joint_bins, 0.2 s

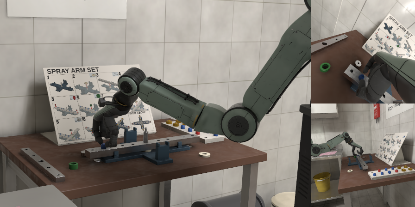R joints -61 23 88 -21 -81 34, 436 533 48, 0 0 -100, 91 42 0, 13, tips 22 34 129, 23 79 130, 8 53 89, -14 48 79. Torso joints 679. Base. Camera -1057 664 487, 96 -19 -19, -19 -98 3

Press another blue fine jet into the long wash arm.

129 131 141 129 113 122 28 128 128 128 128 128 128 128 127 129 128 128 128 128 128 128 128
